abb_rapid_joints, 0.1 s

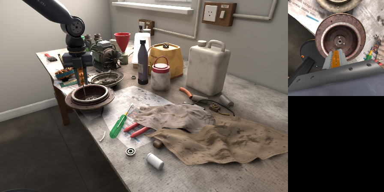R joints -4 53 82 0 45 121, 550 33 126, 0 0 -100, 89 -46 0, 19. Torso joints 570. Base. Camera 348 -702 461, 50 71 -49, 82 -58 0
MoveAbsJ [-3.7,53.1,81.7,0.1,45.2,120.8], vmax, fine, tool0;
g_MoveTo 19.1;
Set_torso [570.3];
Set_base [0.0,0.0,0.0];

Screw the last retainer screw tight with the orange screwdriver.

MoveAbsJ [-3.7,53.1,81.7,0.0,45.4,91.4], vmax, fine, tool0;
g_MoveTo 0.1;
Set_base [0.1,0.0,0.0];
